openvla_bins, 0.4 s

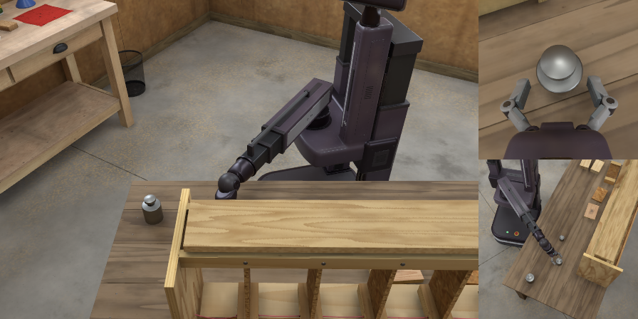R -80 267 1401, -24 96 -17, -94 -19 27, 70. Camera 1862, -3 -76 -65

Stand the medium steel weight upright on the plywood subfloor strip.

123 138 120 133 130 127 255
